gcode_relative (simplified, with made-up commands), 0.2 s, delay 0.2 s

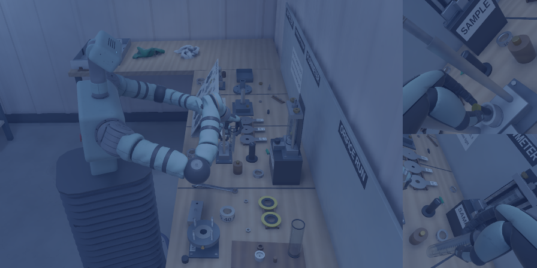R 515 -165 262, 0 0 -100, 98 18 0, 17, tips 13 24 104, 20 53 105, 5 54 105. L 551 41 90, 0 1 -100, -93 36 0, 4, tips 13 -26 104, 13 -49 106, 6 -37 59. Base. Camera 51 -1377 1148, 22 80 -56, 96 -29 -4

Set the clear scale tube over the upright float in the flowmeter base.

T1 G91 G1 X0.0 Y0.0 Z0.0 A0.0 B0.0 C0.0 S1.9
T2 G91 G1 X-0.7 Y-0.9 Z-0.6 A1.8 B-1.7 C0.0 S0.0
